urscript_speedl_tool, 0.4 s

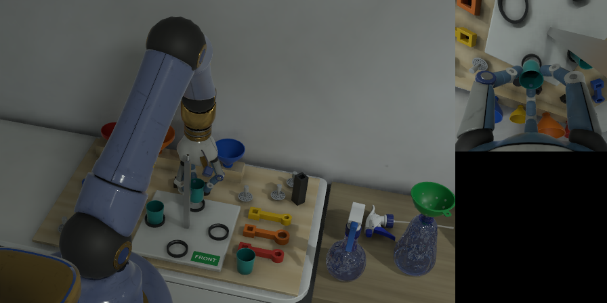R -19 1055 1207, 0 100 1, -97 0 24, 33, tips 0 -24 146, 22 12 146, -22 12 146. Base. Camera 1140, 3 62 78, 100 -5 0

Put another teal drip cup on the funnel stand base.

speedl(in_tool([-0.002, 0.003, 0.024, 0.00, 0.00, 0.00]), a=5)
rq_move(221)
set_thumb([0.000, 0.000, 0.000])
set_index([0.000, 0.000, 0.000])
set_middle([0.000, 0.000, 0.000])
set_base([0.000, 0.000, 0.000])
